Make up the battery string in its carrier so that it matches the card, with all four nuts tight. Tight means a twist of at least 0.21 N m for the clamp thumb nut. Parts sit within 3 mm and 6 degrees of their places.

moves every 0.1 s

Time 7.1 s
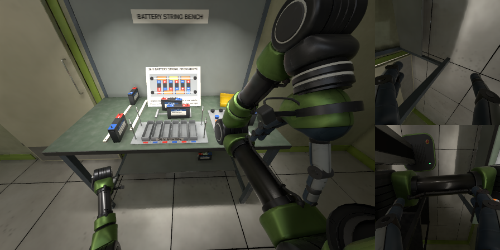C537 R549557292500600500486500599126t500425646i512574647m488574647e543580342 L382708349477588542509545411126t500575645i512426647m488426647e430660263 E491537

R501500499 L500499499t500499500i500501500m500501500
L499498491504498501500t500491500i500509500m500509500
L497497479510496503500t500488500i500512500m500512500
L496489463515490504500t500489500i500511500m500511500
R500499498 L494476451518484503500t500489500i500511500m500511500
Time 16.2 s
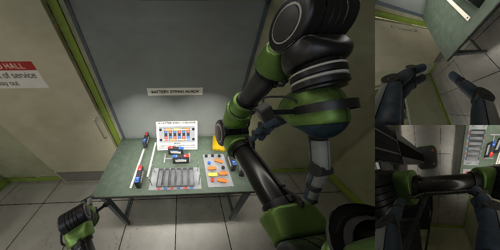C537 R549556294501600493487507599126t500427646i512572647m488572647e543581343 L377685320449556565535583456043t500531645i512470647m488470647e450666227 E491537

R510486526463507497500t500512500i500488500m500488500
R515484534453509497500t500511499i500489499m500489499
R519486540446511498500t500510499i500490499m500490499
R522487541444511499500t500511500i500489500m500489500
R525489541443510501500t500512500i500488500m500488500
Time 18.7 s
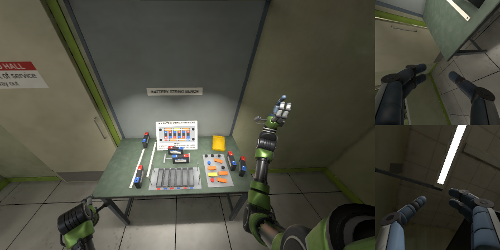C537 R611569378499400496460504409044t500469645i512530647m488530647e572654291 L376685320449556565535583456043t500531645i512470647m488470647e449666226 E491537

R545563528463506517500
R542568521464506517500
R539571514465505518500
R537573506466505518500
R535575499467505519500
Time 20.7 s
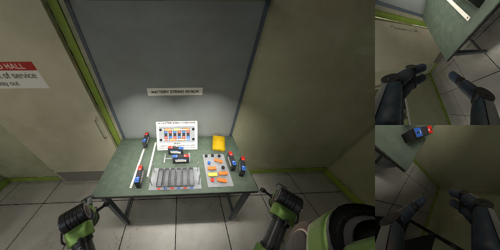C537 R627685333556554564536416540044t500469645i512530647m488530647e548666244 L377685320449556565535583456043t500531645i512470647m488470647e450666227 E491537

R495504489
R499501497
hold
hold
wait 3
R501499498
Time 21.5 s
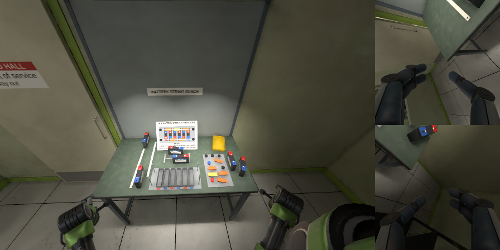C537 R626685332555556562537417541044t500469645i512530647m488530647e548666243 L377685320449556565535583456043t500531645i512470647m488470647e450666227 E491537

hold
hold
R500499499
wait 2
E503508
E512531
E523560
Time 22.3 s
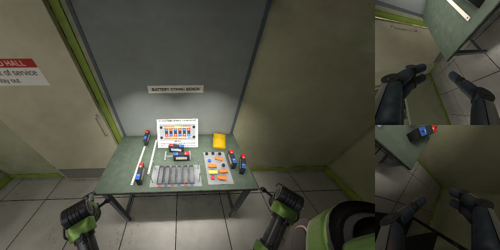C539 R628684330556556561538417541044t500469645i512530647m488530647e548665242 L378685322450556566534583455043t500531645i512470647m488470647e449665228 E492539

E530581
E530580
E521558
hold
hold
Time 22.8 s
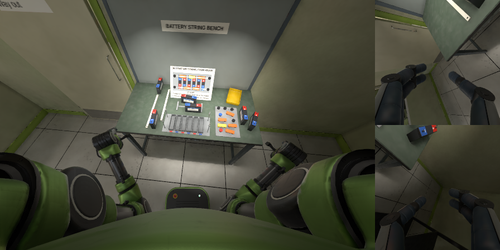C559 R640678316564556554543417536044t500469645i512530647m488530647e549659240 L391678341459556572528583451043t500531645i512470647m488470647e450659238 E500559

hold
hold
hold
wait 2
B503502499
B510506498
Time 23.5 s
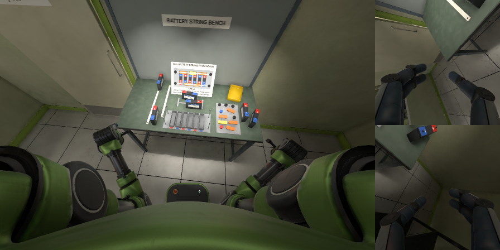C560 R640678316564556553543417535044t500469645i512530647m488530647e549659240 L391678342459556572527583451043t500531645i512470647m488470647e449659239 E500560

B519512497
R498500502499500500500 B528518496
B536523494
R496499505 B543527493
B548530492
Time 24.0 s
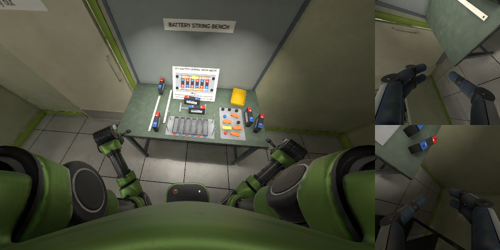C560 R640678316564556553543417536044t500469645i512530647m488530647e551659238 L391678342459556572528583451043t500531645i512470647m488470647e451659237 E500560

B553532491
B556534490
B558536490
B558536490
B558536491
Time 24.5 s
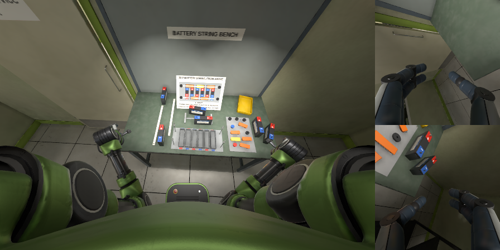C560 R640678316564556553543417536044t500469645i512530647m488530647e551659237 L391678341459556572528583451043t500531645i512470647m488470647e452659235 E500560

B556535491
B552533491
B547529492
B541525493
L502498496501500500500 B534521494
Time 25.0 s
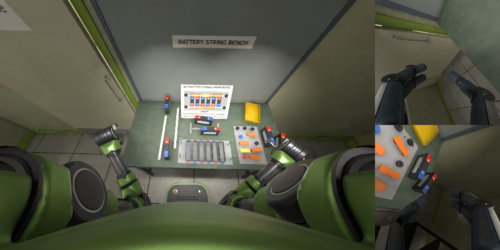C560 R641677315564556553543417536044t500469645i512530647m488530647e551658237 L392678341459557572528582451043t500531645i512470647m488470647e452658235 E500560

B526517496
L502498497 B518511497
B509506498
hold
hold
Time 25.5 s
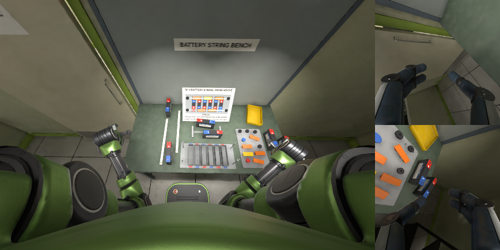C560 R640677315564556553543417536044t500469645i512530647m488530647e550658239 L392678341459556572528583451043t500531645i512470647m488470647e451658237 E500560

hold
hold
hold
hold
hold
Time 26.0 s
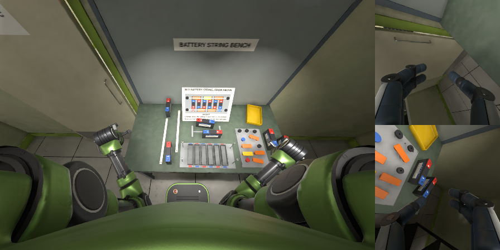C560 R640678316564556553543417536044t500469645i512530647m488530647e549659240 L391678341459556572528583451043t500531645i512470647m488470647e450659238 E500560

hold
hold
L501498497500499500500
L504496492496495497500
L510495484493490494500
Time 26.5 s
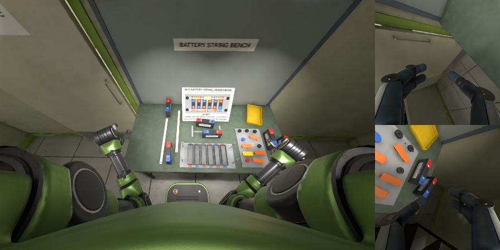C560 R640678316564556553543417536044t500469645i512530647m488530647e549659240 L392677340458559569531581450043t500531645i512470647m488470647e450659239 E500560

L522500471496483491500
L535507461501476489500
L549514456505472483500
L558516458505471475500
L563518466501472467500
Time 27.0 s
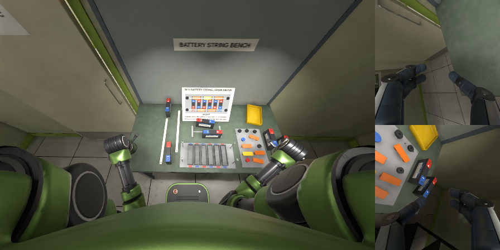C560 R640678316564556553543417536044t500469645i512530647m488530647e549659240 L411682323451570552567568470043t500531645i512470647m488470647e454656223 E500560

L565520475496473462500
L567522484489476460500
L568523491483480460500
L568524499478485463500
L568525505476489467500
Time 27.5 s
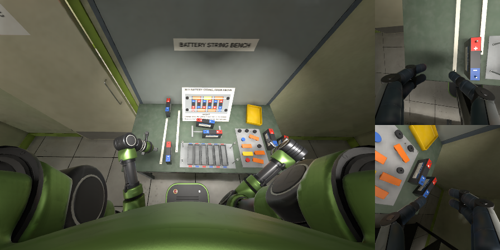C560 R640678316564556553543417536044t500469645i512530647m488530647e549659240 L442693317487597521598515491043t500531645i512470647m488470647e451656223 E500560

L567527510477492472500
L562529514482493476500
L548533513489493481500
L532534510495493487500
L516530506499495492500
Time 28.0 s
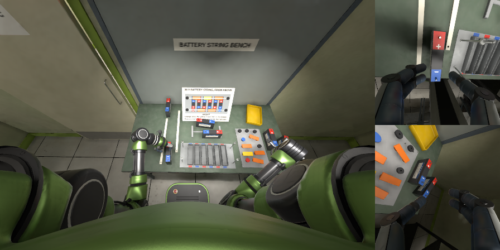C560 R640678315564556553543417536044t500469645i512530647m488530647e549659240 L465707321515599499599485502043t500531645i512470647m488470647e446658234 E500560

L506522503501498496500
L500514501
L499508500
hold
hold
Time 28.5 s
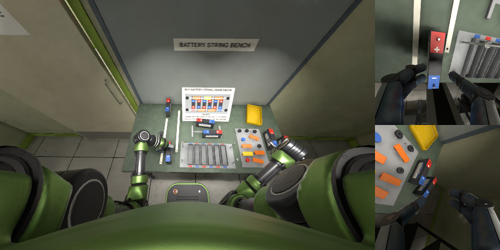C560 R640678316564556553543417536044t500469645i512530647m488530647e549659240 L466712321517598500598483502043t500531645i512470647m488470647e446658235 E500560

L500500499
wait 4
L499500498
hold
hold
hold
L500511501
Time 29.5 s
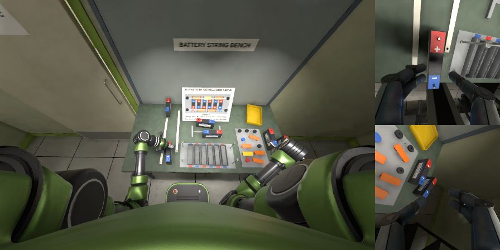C560 R640678316564556553543417536044t500469645i512530647m488530647e549659240 L466713321517598500598483502043t500531645i512470647m488470647e446658235 E500560

L500523503500501500500
L500530503
L500529501t500496500i500504500m500504500
L500520500i500505500m500505500
L500510499t500496500i500505500m500505500
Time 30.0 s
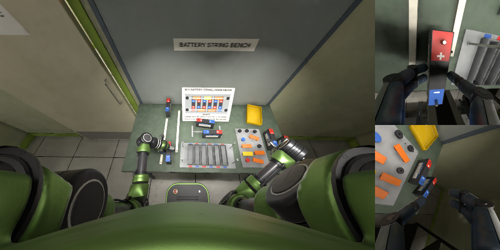C560 R640678315564556553543417536044t500469645i512530647m488530647e549659240 L466724322517598500598483502036t500527645i512474647m488474647e446659237 E500560

Lt500496500i500505500m500505500
L499501499t500496500i500505500m500505500
L499500499t500501500i500501500m500501500
L500499499t500489496i500508497m500508497
Lt500477491i500517494m500517494
L500498499t500469486i500523491m500523491
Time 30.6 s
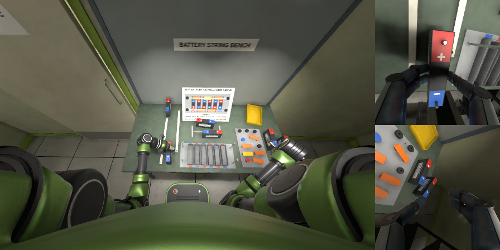C560 R640678315564556553543417536044t500469645i512530647m488530647e549659240 L466725322517599500599483502029t500524644i512477646m488477646e446659237 E500560

L500495499i500523491m500523491
L500491499i500524491m500524491
L500481499
L500470499i500525490m500525490
L499463499
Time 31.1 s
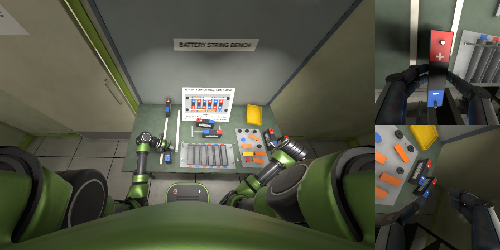C560 R640678315564556553543417536044t500469645i512530647m488530647e549659239 L466718322517599500598483502028t500522644i512477647m488477647e446658236 E500560

L499460499
L499470499
hold
hold
hold
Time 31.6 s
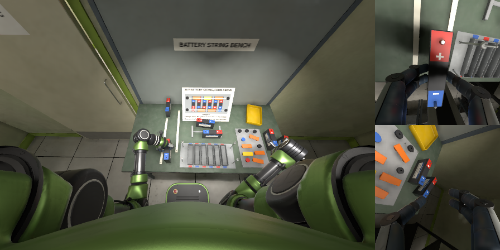C560 R640678315564556553543417536044t500469645i512530647m488530647e549659239 L466710322517599500598483502028t500522644i512477647m488477647e446658235 E500560

L504487501
L510476502
L521459504501501501500
L530447505501502501500t500474488
L538438506500503501500
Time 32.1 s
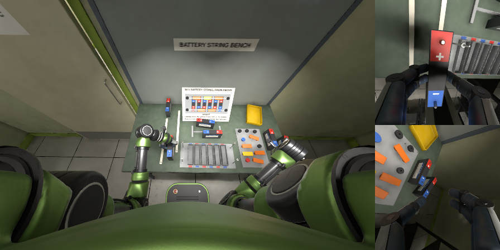C560 R640678315564556553543417536044t500469645i512530647m488530647e549659240 L474697324516599501599484500028t500522644i512477647m488477647e446659237 E500560

L543439505500503501500
L551452503500503501500
L558472500500503501500
L561498497500502501500
L559521495501501501500
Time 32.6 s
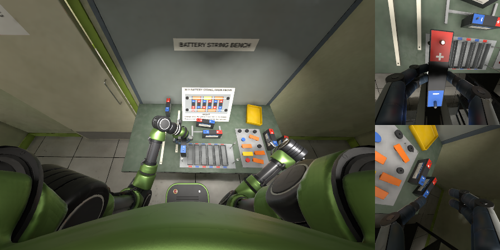C560 R640678315564556553543417536044t500469645i512530647m488530647e549659239 L498684325513599500599487496028t500522644i512477647m488477647e446659248 E500560

L557539492
L553548490501500501500
R499499499 L544550490501499501500
L532546492
L517535495
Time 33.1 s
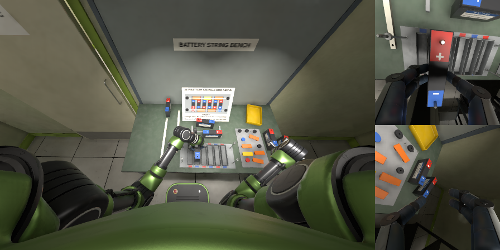C560 R640678315564556553543417536044t500469645i512530647m488530647e549659239 L519706321511599500599489496028t500522644i512477647m488477647e448659249 E500560

L506523498
L500512499
L498506499
hold
hold
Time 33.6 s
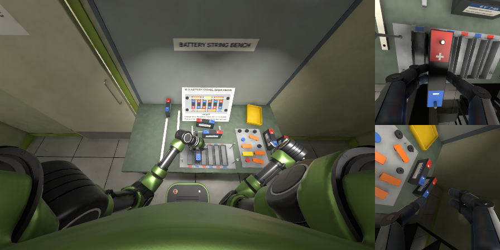C560 R640678315564556553543417536044t500469645i512530647m488530647e549659239 L520712321511599501599489496028t500522644i512477647m488477647e448659249 E500560

hold
L499498500500499500500
L499500501
L499505501
L499509500500500500500
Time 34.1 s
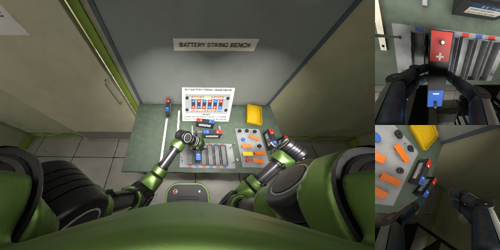C560 R640678315564556553543417536044t500469645i512530647m488530647e549659239 L520714322511599501599489497028t500522644i512477647m488477647e448659250 E500560

L499513499
L499514499
L499514499
L499513499
L499507499
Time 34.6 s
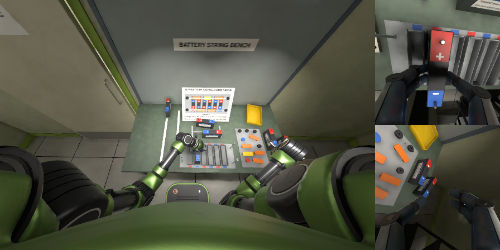C560 R640678315564556553543417536044t500469645i512530647m488530647e549659239 L520722322511599500599489497028t500522644i512477647m488477647e448659250 E500560

Lt500474489i500526489m500526489
L499497499
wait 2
L498500499t500487496i500514496m500514496
Lt500501500i500501500m500501500
Lt500501500i500499500m500499500
L498499499t500502500i500497500m500497500
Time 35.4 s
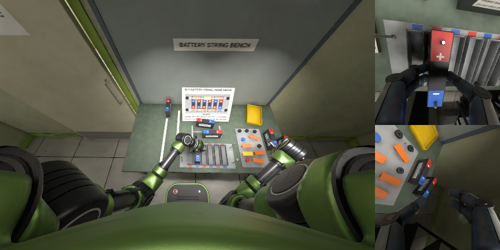C560 R640678316564556553543417536044t500469645i512530647m488530647e549659240 L520723322511599501599489497032t500525644i512476647m488476647e448659251 E500560

L498490499
L498479498500501500500t500499500i500500499m500500499
L499469495499506500500t500504500i500496500m500496500
L500467490499513500500t500505501
L500472483498526500500
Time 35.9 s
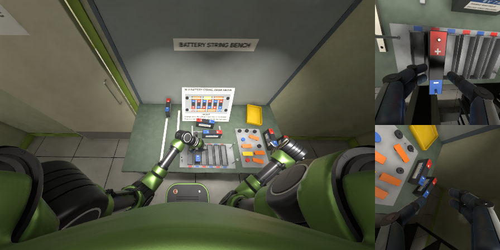C560 R640678316564556553543417536044t500469645i512530647m488530647e549659240 L519714321511599499599489491039t500528645i512472647m488472647e448659250 E500560

L498479476498539500500
L492483474498549501500
L485484474499552500500t500501500
L475483478509546495500
L465483482521537489500
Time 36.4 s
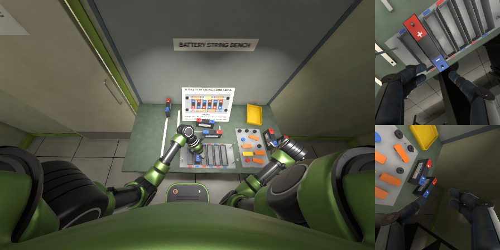C560 R640678316564556553543417536044t500469645i512530647m488530647e549659239 L515705310510599495571489430043t500531645i512470647m488470647e450658253 E500560

L458483489533532488500
L456483497540532492500
L460485506542536500500
L467488513541539508500
L475492517537541516500
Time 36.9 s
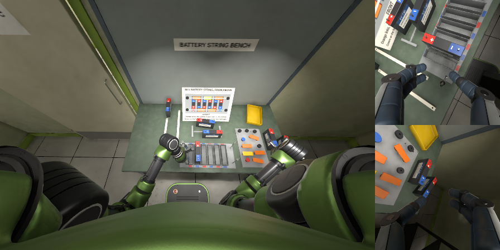C560 R640677316564556553543417536044t500469645i512530647m488530647e550659241 L498698312528588539525533409044t500531645i512470647m488470647e438658232 E500560

L480494519533542523500
L483497520529543528500
L484500521524544532500
L485501523519544535500
L487501524514541535500
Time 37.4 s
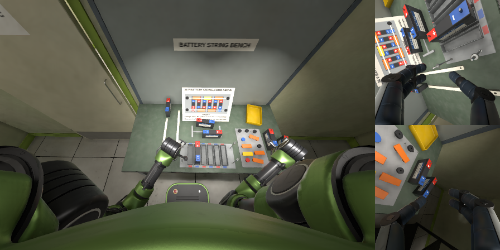C560 R640678316564556553543417536044t500469645i512530647m488530647e549659240 L490697321528578556448561440044t500531645i512470647m488470647e435657231 E500560

L492501518509527525500
L497501509505513513500
hold
hold
hold
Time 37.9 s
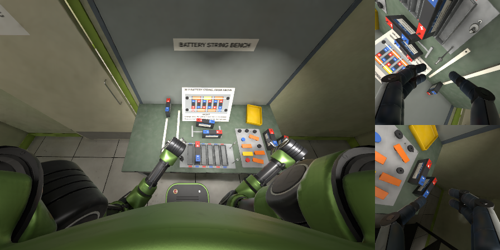C560 R640678316564556553543417536044t500469645i512530647m488530647e549659240 L488697326524579556424551461044t500531645i512470647m488470647e436658234 E500560

L496500514499514515500
L494501531497527530500
L496502550491535540500
L500504561484534541500
L508504569478529535500
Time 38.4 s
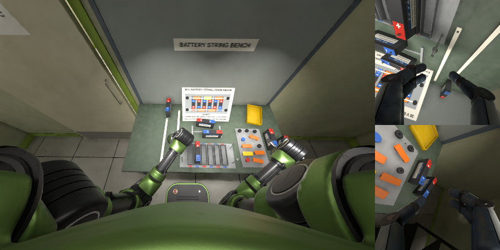C560 R640678316564556553543417536044t500469645i512530647m488530647e550659240 L486698341508591542401512491044t500531645i512470647m488470647e449659250 E500560

L515503571474523529500
L524502570480528521500
L533501567490540512500
L543503561499552504500
L551503554503557500500
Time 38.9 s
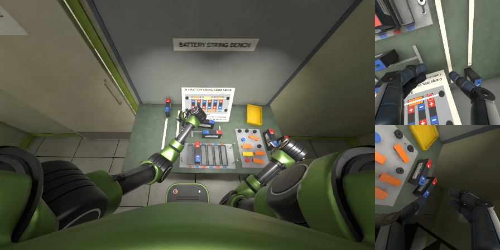C560 R640678315564556553543417536044t500469645i512530647m488530647e549659239 L497701370493598520411485544044t500531645i512470647m488470647e468649279 E500560

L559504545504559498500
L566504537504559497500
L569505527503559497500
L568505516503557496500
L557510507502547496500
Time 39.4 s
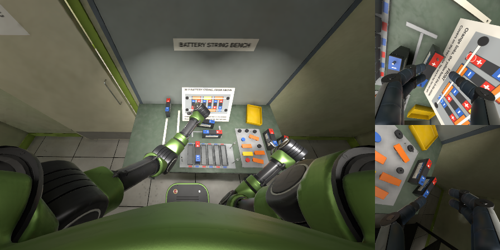C560 R640678315564556553543417536044t500469645i512530647m488530647e549659239 L527703386514597519479484597044t500531645i512470647m488470647e474644287 E500560

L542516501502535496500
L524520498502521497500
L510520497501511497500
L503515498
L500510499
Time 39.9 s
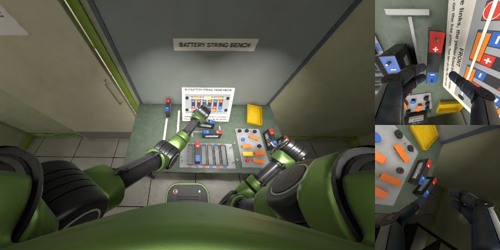C560 R640678315564556553543417536044t500469645i512530647m488530647e549659239 L539710386522597514512483598044t500531645i512470647m488470647e476641291 E500560

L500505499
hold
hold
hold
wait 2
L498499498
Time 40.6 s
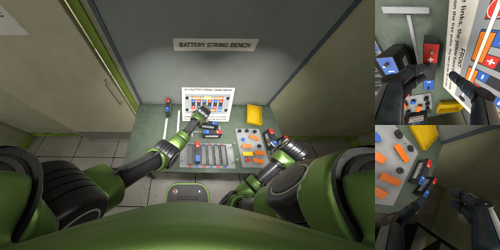C560 R640678315564556553543417536044t500469645i512530647m488530647e549659239 L539713386523596514512483598044t500531645i512470647m488470647e477641292 E500560

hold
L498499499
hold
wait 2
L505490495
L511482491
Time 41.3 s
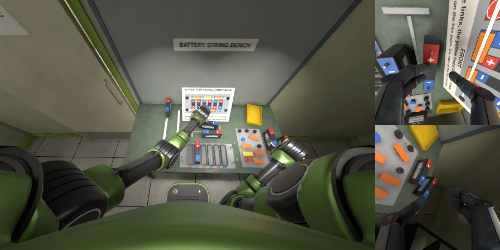C560 R640678315564556553543417536044t500469645i512530647m488530647e549659239 L539712386523596514512483598044t500531645i512470647m488470647e476641291 E500560

L516483489
L516492489500500501500
L511504492
L505512496
L501513498
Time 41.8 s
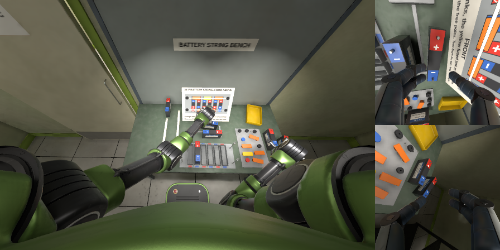C560 R640678315564556553543417536044t500469645i512530647m488530647e549659240 L545710383522596514512483598044t500531645i512470647m488470647e479640290 E500560

L499509499
L499504499
hold
hold
hold
hold
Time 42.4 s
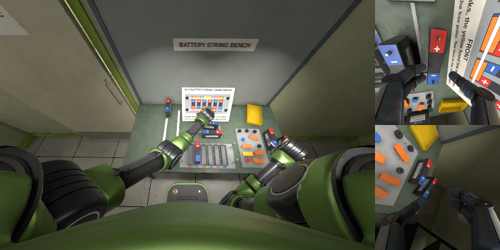C560 R640678315564556553543417536044t500469645i512530647m488530647e549659239 L545713382522596514512483598044t500531645i512470647m488470647e480640291 E500560

L499511499
L499523499500500499500
L499530499
L499528499t500496500i500505500m500505500
L499519498t500495500
